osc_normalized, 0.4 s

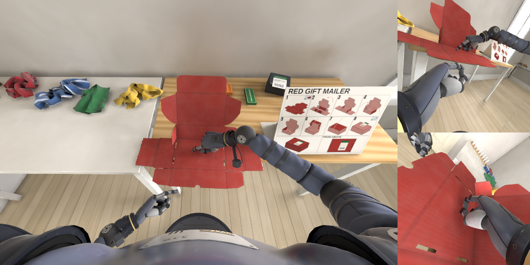R 461 -39 803, 21 13 -97, 10 98 15, 0, tips 33 77 95, 29 110 121, 5 40 64, -10 37 59, -22 37 54. L 221 107 760, -2 -91 -41, -96 14 -26, 0, tips 33 -78 95, 28 -110 121, 5 -40 64, -10 -38 58, -22 -37 54. Base. Head 0 55. Camera 121 -1 1430, 57 0 -82, 0 -100 0

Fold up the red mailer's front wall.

[0.000, 0.000, 0.000, 0.000, 0.000, 0.000, 1.00, 0.000, 0.000, 0.000, 0.003, 0.010, -0.005, 0.000, 0.000, 0.000, 0.000, 0.000, 0.000, 0.000, 0.000, 0.000, 0.147, -0.069, 0.005, -0.007, -0.004, 0.004, 1.00, 0.000, 0.000, 0.000, 0.000, 0.000, 0.000, 0.000, 0.000, 0.000, 0.000, 0.000, 0.000, 0.000, 0.000, 0.000, 0.000, 0.000, 0.000, 0.000, 0.000]
